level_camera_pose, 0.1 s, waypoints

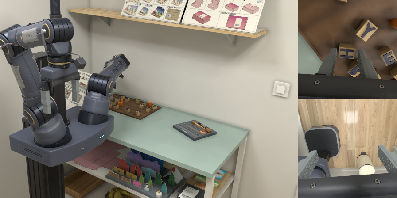R -249 391 944, 0 100 0, -51 0 -86, 110. L -238 854 2237, 0 100 -1, 40 0 -92, 38. Base. Camera 892, 2 36 93, 100 -5 0
R438598486500600500449500414110 L441714809500600499540500408038 B500500500

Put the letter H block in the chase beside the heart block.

L440715809501600500541500409038 B501500500
